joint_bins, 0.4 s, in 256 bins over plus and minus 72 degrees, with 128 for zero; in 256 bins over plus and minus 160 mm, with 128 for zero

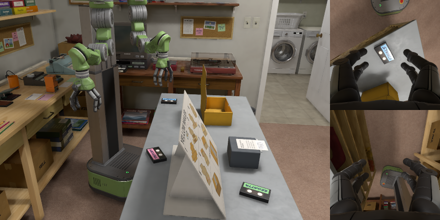R joints 66 3 77 28 51 -134 149, 288 -642 1007, 3 -1 -100, -96 -27 -3, 83, tips 19 -50 147, 18 49 147, -18 49 147, -18 -50 147. L joints -42 1 69 43 57 -145 0, 436 -115 1006, 3 0 -100, 17 99 1, 82, tips 19 49 147, 18 -49 147, -18 -49 147, -18 49 147. Torso joints 780. Base. Camera 1140 -1571 1522, -39 83 -40, 90 43 1

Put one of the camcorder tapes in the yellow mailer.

128 128 128 128 128 128 128 169 128 128 128 128 128 128 128 128 128 128 128 128 128 128 128 128 128 128 128 167 128 128 128 128 128 128 128 128 128 128 128 128 128 129 52 148
